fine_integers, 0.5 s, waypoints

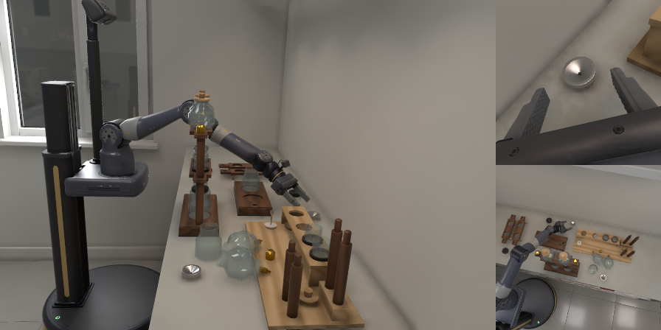R 808 -306 873, 64 -54 -55, -64 -77 1, 76. Base. Camera 444 -1626 1399, 11 95 -28, 99 -10 5
80807,-30612,87299,23618,-8450,12709,7617,0,0,0

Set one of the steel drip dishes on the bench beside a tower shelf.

84388,-33630,84506,23616,-8450,12717,7618,-1,-5,5
